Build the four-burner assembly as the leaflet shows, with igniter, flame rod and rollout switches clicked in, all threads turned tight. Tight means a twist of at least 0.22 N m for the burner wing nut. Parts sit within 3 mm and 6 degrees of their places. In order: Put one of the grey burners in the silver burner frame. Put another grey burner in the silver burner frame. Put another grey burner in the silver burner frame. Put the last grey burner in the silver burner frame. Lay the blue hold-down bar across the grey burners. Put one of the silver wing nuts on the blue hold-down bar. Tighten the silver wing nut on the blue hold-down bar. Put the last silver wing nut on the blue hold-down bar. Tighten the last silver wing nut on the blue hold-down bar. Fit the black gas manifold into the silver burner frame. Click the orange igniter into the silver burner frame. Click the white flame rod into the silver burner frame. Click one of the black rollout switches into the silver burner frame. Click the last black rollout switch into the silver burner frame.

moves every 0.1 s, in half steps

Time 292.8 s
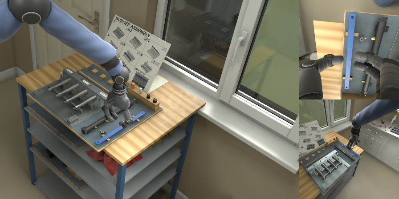C538 R498786564502600499424502564027t500474659i515524660m485524660e423625514

hold
R505510506
R513524518
R518536527
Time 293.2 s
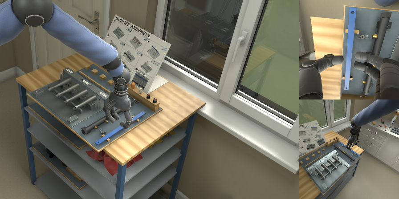C538 R500789567501600499424502564027t500474659i515524660m485524660e425628516

R521540528
R514534520
R505526511t500503500i500497500m500497500
R500518504502500499500t500501499i500498499m500498499
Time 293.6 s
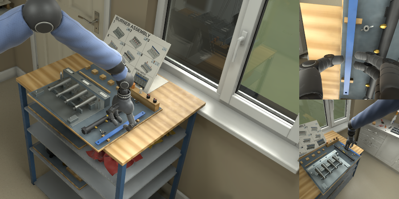C538 R503797571501600498424502564026t500475659i515524660m485524660e430635520

R500514500t500502500i500497500m500497500
R499508498t500502499i500498499m500498499
Rt500505498i500496498m500496498
Rt500501500i500499500m500499500
